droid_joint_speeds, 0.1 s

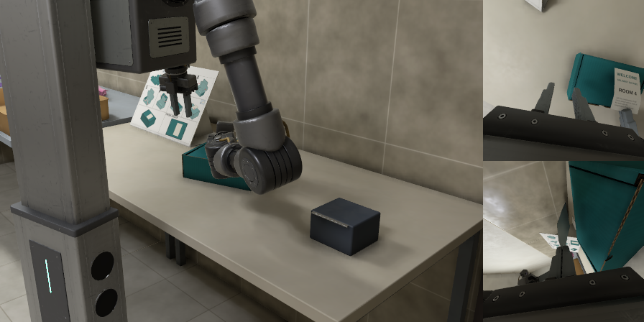R joints 0 23 -60 103 26 -8 -72, 436 -29 925, 82 55 -16, -17 -2 -98, 0. L joints 79 22 -101 112 -81 -25 6, 458 149 972, 17 2 -98, 9 -100 0, 35. Torso joints 890. Base. Camera -715 -850 1353, 79 52 -34, 55 -83 0

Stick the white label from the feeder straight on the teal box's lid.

[-0.02, -0.04, -0.01, -0.35, -0.01, 0.31, 0.12, 1.00, 0.20, -0.60, -0.32, -0.48, 0.29, 0.19, 0.12, 0.68, -0.002, 0.000, 0.000, 0.00]
